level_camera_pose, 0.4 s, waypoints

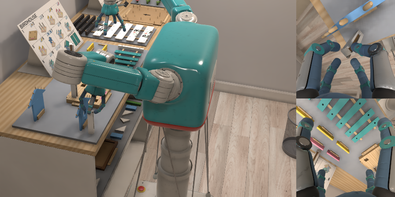R -157 838 1826, 0 100 -1, -26 -1 -97, 126, tips 0 -73 123, 72 0 123, 0 72 123, -72 0 123. L -197 951 1290, -26 94 -22, 3 24 97, 30, tips 0 22 123, 22 0 123, 0 -22 123, -22 0 123. Base. Camera 1083, 2 57 82, 100 -4 0
R461710706500600499474499403126t500500500i500500500m500500500r500500500 L451738573474594478503524597030t500500500i500500500m500500500r500500500 B500500500

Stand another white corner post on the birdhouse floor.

L451743573474594478503524597030i501500500
